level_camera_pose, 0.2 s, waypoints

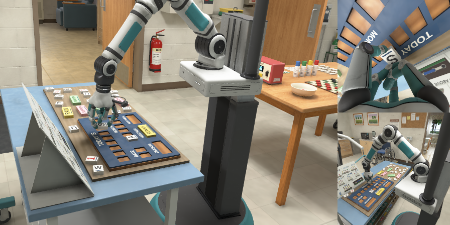R -242 606 1342, -9 100 4, -94 -8 -34, 36, tips 0 -37 147, -20 7 93, 12 17 148, -12 17 148, 13 4 122. Base. Camera 684, 3 37 93, 100 -7 0
R439652585491600504406492466036t500500500i500500500m500500500r500500500l500500500 B500500500

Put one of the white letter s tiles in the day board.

R441653587490599504411493456021t500510497m497493497r503492496l501501498
